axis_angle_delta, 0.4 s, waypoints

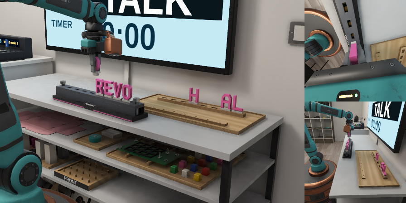R 407 238 162, 1 0 -100, 89 45 1, 14. Base. Camera 14 -1197 416, 40 88 -25, 91 -41 3

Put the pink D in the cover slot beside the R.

position: -1.3 0.8 -5.6; rotation: -0.23 0.71 -0.67 0.7; gripper: 0.0
base: 0.0 0.0 0.0
